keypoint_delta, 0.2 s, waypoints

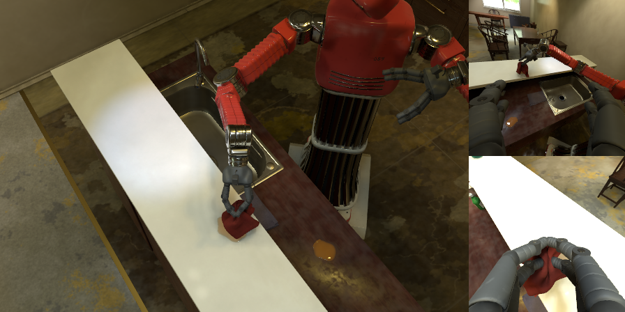R -34 1387 676, -5 71 -70, -100 1 7, 0, tips 19 -4 146, 18 5 147, -18 12 145, -18 -10 144. L 435 1138 918, -92 39 -7, -14 -14 98, 126, tips 18 74 147, 18 -74 147, -18 -74 147, -18 74 147. Camera 2606, -2 85 53, 100 3 0

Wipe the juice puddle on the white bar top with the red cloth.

R492531492497497498497497499t500530480i500458467m500464476r500535477 L500500500
